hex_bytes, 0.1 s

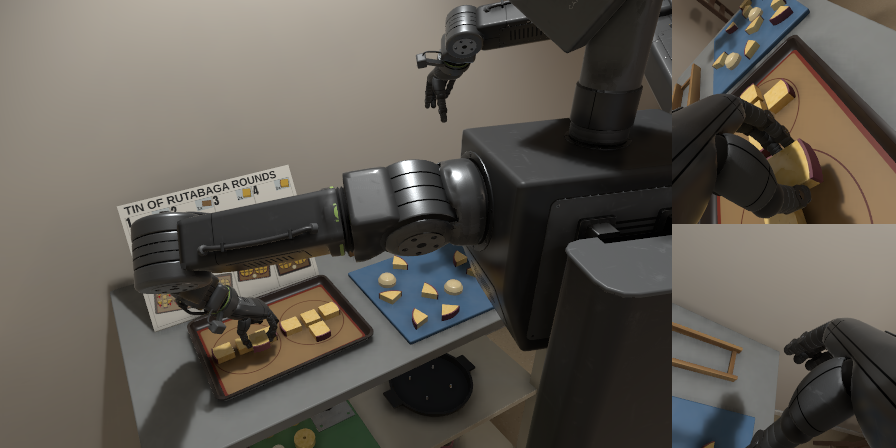R 198 352 1043, 0 100 0, -14 0 99, 81, tips 13 -10 103, 18 89 104, 3 90 105, -11 90 102, -24 88 86. L -201 725 759, 0 100 0, -86 0 -51, 31, tips 12 -18 104, 20 -61 105, 5 -62 105, -9 -36 47, -18 -35 43. Base. Camera 781, -3 51 86, 100 6 0

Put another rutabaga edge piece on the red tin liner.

800800800800800800000800800800800800800800800800800800800800800800802810808800800800CC5800800800800800800800800800800800800800800800800800800
